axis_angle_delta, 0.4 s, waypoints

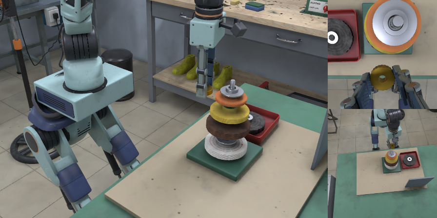R 492 20 192, 1 1 -100, 26 -97 -1, 40. Base. Camera 922 -691 630, -53 67 -53, 78 62 0

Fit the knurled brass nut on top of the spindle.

position: 4.6 -0.9 8.6; rotation: -0.02 0.00 1.00 15.0; gripper: 3.0
base: 0.0 0.0 0.0
